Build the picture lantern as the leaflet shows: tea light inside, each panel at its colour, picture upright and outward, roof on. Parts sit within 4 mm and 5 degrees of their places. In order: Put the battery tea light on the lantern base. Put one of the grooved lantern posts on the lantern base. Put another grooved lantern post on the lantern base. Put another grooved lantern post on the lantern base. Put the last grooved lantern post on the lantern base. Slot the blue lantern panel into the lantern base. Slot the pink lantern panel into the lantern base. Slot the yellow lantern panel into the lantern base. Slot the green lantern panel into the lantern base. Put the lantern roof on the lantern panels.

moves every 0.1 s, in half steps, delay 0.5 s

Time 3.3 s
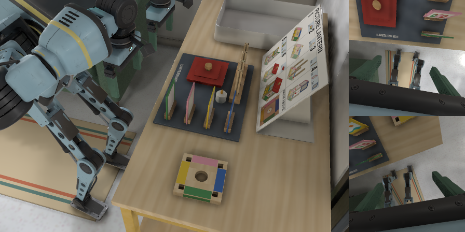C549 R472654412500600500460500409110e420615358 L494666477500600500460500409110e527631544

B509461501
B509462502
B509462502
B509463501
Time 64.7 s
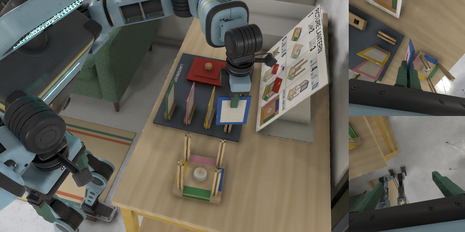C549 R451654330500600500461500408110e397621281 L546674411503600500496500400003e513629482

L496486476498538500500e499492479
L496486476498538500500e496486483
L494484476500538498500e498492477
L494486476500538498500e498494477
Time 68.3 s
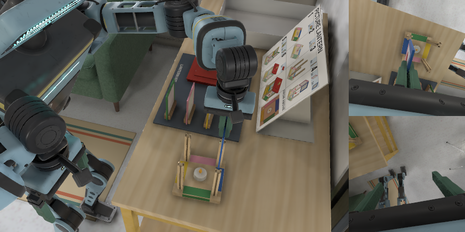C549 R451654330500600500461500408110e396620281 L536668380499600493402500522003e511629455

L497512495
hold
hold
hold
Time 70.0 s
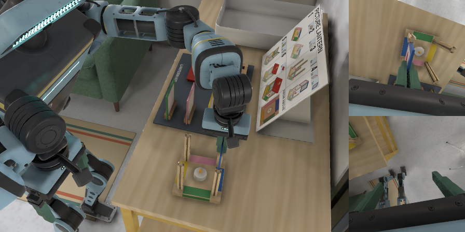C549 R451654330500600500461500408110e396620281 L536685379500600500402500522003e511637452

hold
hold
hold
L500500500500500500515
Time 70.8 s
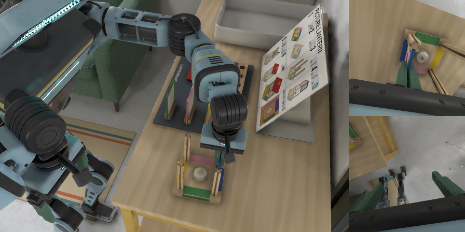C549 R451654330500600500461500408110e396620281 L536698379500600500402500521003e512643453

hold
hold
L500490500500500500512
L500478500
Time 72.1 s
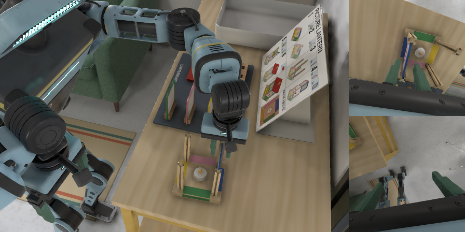C549 R451654330500600500461500408110e396620281 L536687380500600500402500522030e512637454

L468510609
L468512609500502502500
L468516607500504502500e472512608
L469524606e465514603
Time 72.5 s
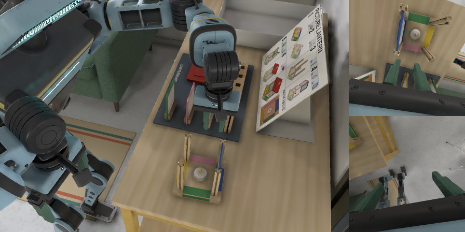C549 R451654330500600500461500408110e396620281 L531679398501600500403501523030e514633473

L471534598501502502500e462522593
L479548575502502500500e464522575
L487560550
L494568525
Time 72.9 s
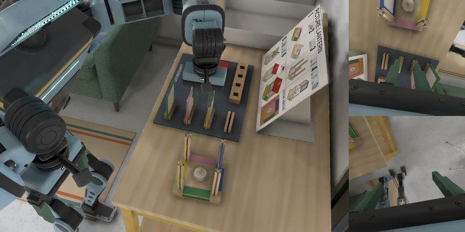C549 R451654330500600500461500408110e396620281 L524680421501600500403501525030e512636497

L498568510
L500548502
L500528500
L500512498
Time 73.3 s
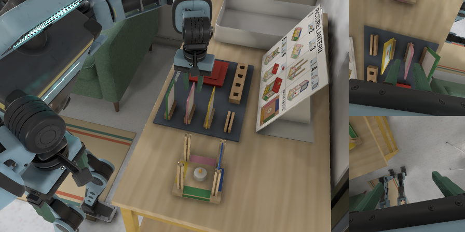C549 R451653331500600500461500408110e396620281 L519687441501600500404501527030e505640517

hold
hold
hold
L500500500500500500470
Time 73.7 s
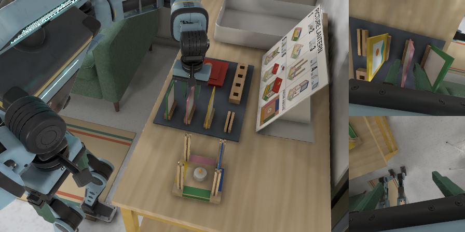C549 R451654330500600500461500408110e396619281 L518700445500600500404500528030e503645520

hold
hold
hold
hold
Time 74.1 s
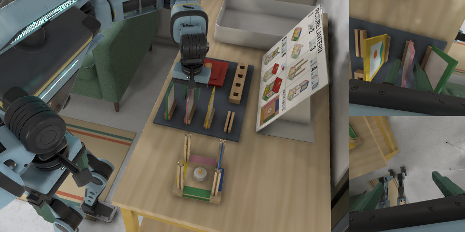C549 R451654330500600500461500408110e396619281 L518702444500600500404500528030e503646520

hold
hold
hold
L500490500
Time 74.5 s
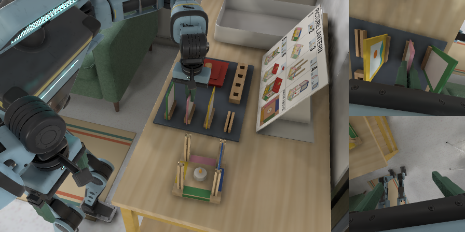C549 R451654330500600500461500408110e396619281 L518702444500600500404500528003e503646520

L500480500
L500460500
L500442498500502500500
L501424490500510502500
L501412480500516502500
L504416468500524500500e517462467
L506430460500532500500e519462459
L507446456498534501500
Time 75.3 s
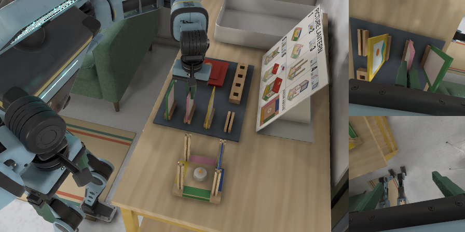C549 R451654330500600500461500408110e396619281 L518697444500600500404500528003e503644520

L508460454498534501500
L508470454498536500500
L508472453498538500500
L508478453500536502500
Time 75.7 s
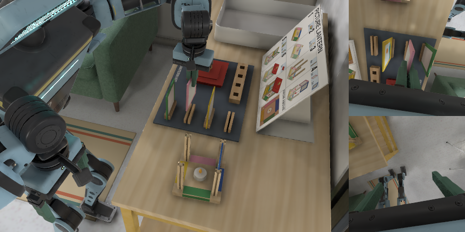C549 R451654330500600500461500408110e396619281 L518680440500600500408500538003e505637516

L508482453500536502500
L508486453498536500500
L506488454498536500500
L506490454500536502500
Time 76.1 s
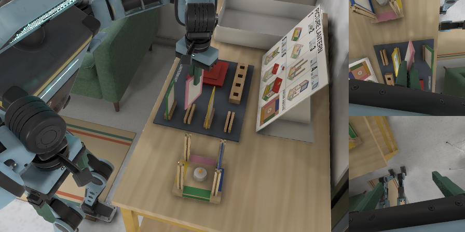C549 R451654330500600500461500408110e396619281 L520670431499600499421500561003e509633506

L508490453500538502500e508490453
L508492453498538500500e501480457
L508492454498536500500e499470456
L508490454500536502500e499482456
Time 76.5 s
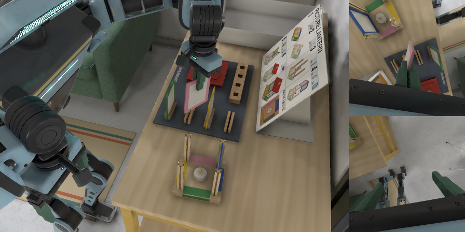C549 R451654330500600500461500408110e396619281 L521666420497600498441500580003e512631495

L508490453500536502500e500492452
L508492453500536500500e499496446
L508494454500536500500e497494448
L508496454500538502500
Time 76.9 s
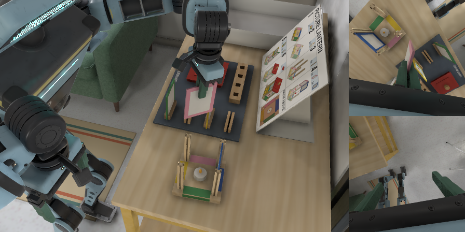C549 R451654330500600500461500408110e396619281 L523664410496600499465500594003e513629485

L507490456498536501500
L505500466500528500500
L504504476500518500500
hold
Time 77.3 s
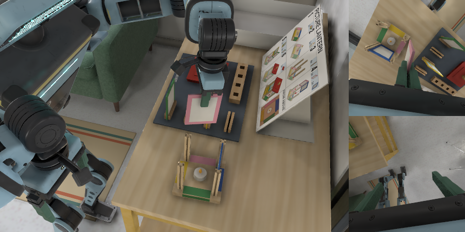C549 R451654330500600500461500408110e396619281 L524662400494600500492500600003e513626474

L500500498
hold
hold
L506510510500502500500
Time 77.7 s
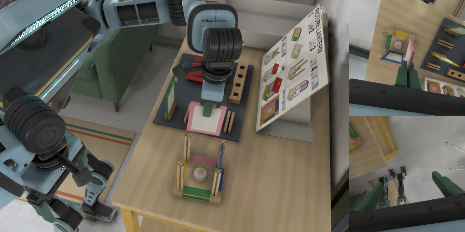C549 R451654330500600500461500408110e396619281 L526661391493600502517500598003e512626463

L512520519498504501500
L511528521
L507528514
L500524506
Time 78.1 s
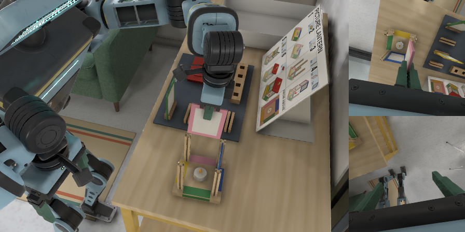C549 R451654330500600500461500408110e396619281 L526662390493600502521500598003e512626462

L500516500
L502510499
L504506499
L502506499500500498500
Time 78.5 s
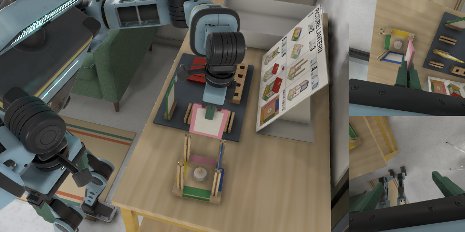C549 R451654330500600500461500408110e396619281 L528665393492600500522501597003e513628465

L498510500499500496500
L494516499500500494500
L492518498498500493500e501500513
L494512499499500496500
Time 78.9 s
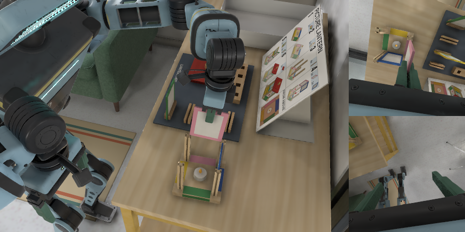C549 R451654330500600500461500408110e396619281 L528669394492600501522501597003e513631466

hold
hold
L500500500
L500502500
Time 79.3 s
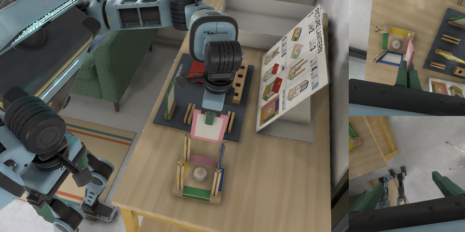C549 R451654330500600500461500408110e396619281 L528672393495600500522501597003e514632467

L497508503499498496500
L496514507
L498520508501500496500
L500526502
L499540498
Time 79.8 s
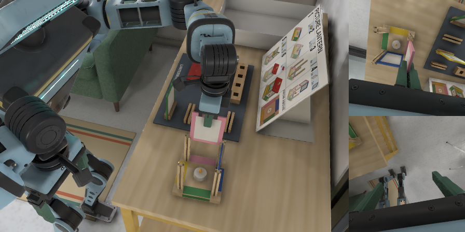C549 R451654330500600500461500408110e396619281 L527673393497600500522501597003e514631468

L501554496
L502564499
L502566500
L500562500e501526502
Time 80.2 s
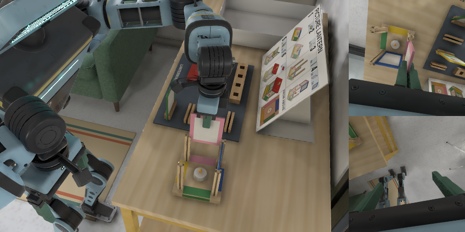C549 R451654330500600500461500408110e396619281 L527676394500600500522500598003e514632470

L500552500
L500538500
L500526500
L500512500
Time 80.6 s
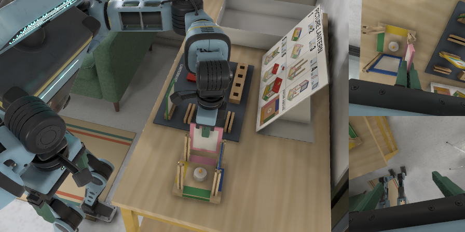C549 R451654330500600500461500408110e396619281 L527687394500600500522500598003e515638470

hold
hold
L500502500500500500515
hold
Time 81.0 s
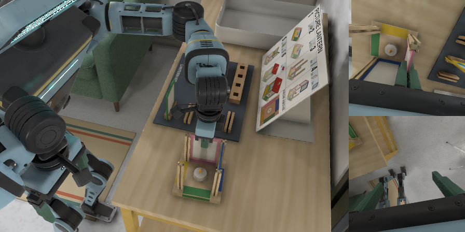C549 R451654330500600500461500408110e396619281 L526698394500600500522500598003e515644470

hold
L500500500
hold
hold
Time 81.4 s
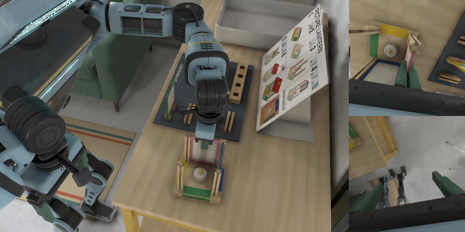C549 R451654330500600500461500408110e396619281 L526699394500600500522500598004e515644470

L500490500500500500512
L500478500
L500458500
L500444502500498500500
L501446511500490500500
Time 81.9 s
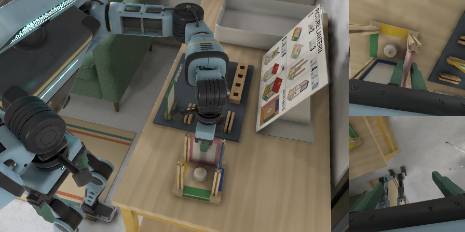C549 R451654330500600500461500408110e396619281 L526700394500600500522500598018e515644470

L503458521500478500500
L506474533500470500500e500482531
L508486539500464500500e499482535
L506494541502462500500e499494537
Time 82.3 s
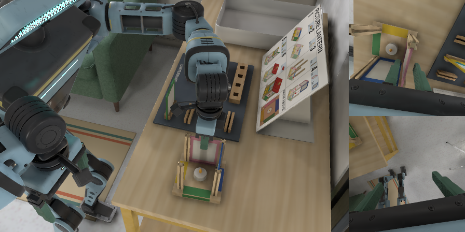C549 R451654330500600500461500408110e396619281 L527693394500600500522500598030e515642470

L506496541500460500500e498498539
L506506543500460502500
L508502541500462500500
L506504541502462500500
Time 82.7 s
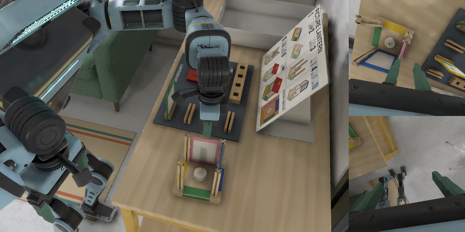C549 R451654330500600500461500408110e396619281 L528686399500600500504500600030e515638474

L506504541500462500500
L506504541500462500500
L506506541500462500500
L506506541500462502500
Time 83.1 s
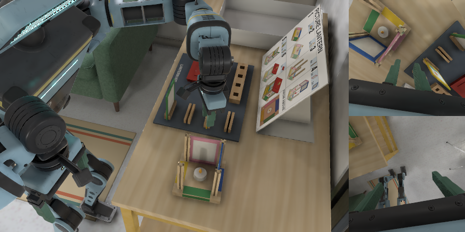C549 R451654330500600500461500408110e396619281 L529685408500600499475500597030e515637483

L506506541500462502500e490496539
L508504541500462500500e491498537
L508504541500462500500e489498536
L506506541502460500500e489502534
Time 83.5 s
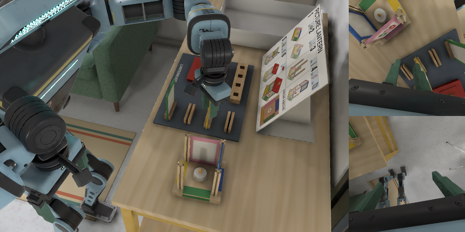C549 R451654330500600500461500408110e396619281 L530686417500600500448500586030e514638491

L506502541500460500500
L506508543500462500500
L508502539500464500500
L506516534502466500500
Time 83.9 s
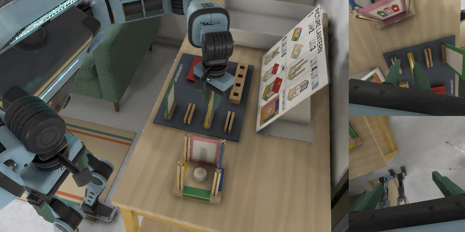C549 R451654330500600500461500408110e396619281 L532687426500600500426500568030e512638499

L505530530500472500500
L504548517500484500500
L502556507
L500546500
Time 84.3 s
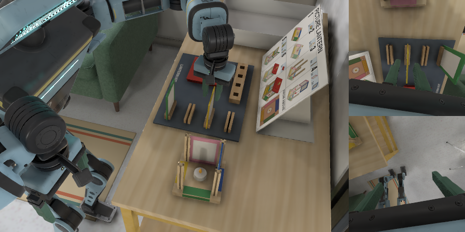C549 R451654330500600500461500408110e396619281 L534688435501600500410501543030e509639507

L500530500
L498514500
L500504500
hold
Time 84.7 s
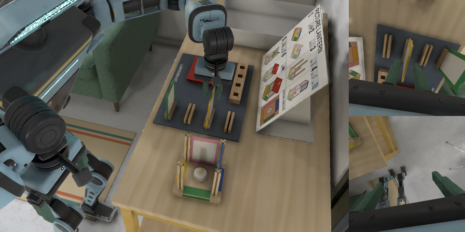C549 R451654330500600500461500408110e396619281 L535696440500600500404500527030e507642512

hold
L500500500500500500470
hold
hold
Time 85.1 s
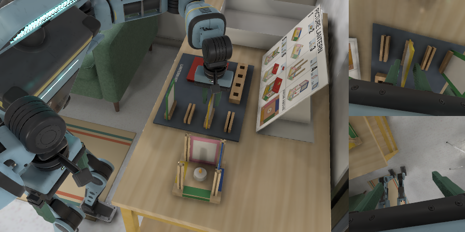C549 R451654330500600500461500408110e396619281 L534701440500600500404500528030e507645512

hold
hold
hold
hold
hold
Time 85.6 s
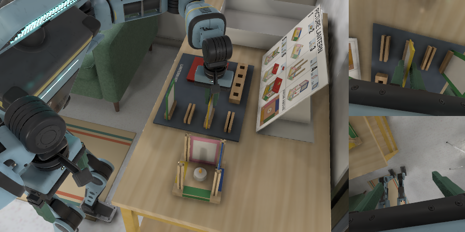C549 R451654330500600500461500408110e396619281 L535701440500600500404500528007e507645512

L500492500
L500482500
L499464498e500480500
L497448495e500472498
L495430486500500502500e505472487
L490420473e507466479
L485420453498498501500
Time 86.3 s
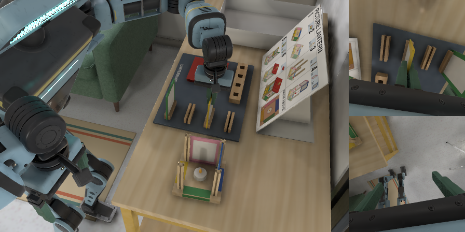C549 R451654330500600500461500408110e396619281 L535700440500600500404500528003e507645512

L481424437
L476436426498498501500
L473442419498498501500
L470452414498496501500e513468427
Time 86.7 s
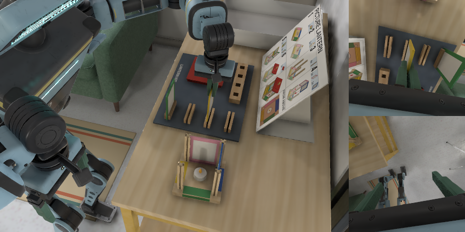C549 R451654330500600500461500408110e396619281 L534688438500600500404500528003e507640511

L470458410496496501500e509468424
L470462408496498501500e506474419
L470464408496498501500e502478418
L471470410496496501500e498478421
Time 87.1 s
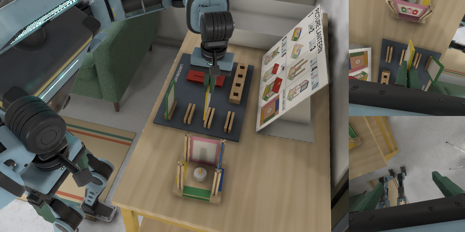C549 R451654330500600500461500408110e396619281 L529672424499600498403500526003e511633501

L472474416496496501500
L477486428
L481498444498498501500
L490508466
